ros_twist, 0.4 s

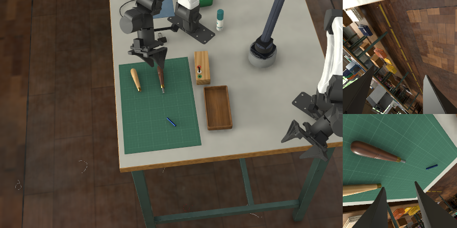R 324 -217 87, 40 42 -81, -18 91 38, 44. L 297 337 120, 74 -23 -63, -17 85 -51, 75. Camera 1051 635 1536, -36 -40 -85, -68 73 -5

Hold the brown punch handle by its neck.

right_twist: {linear: {x: 0.016, y: 0.044, z: -0.044}, angular: {x: -0.55, y: -0.54, z: 1.08}}
right_gripper: {position: 0.044}
left_twist: {linear: {x: 0.000, y: 0.000, z: 0.000}, angular: {x: 0.00, y: 0.00, z: 0.00}}
left_gripper: {position: 0.075}
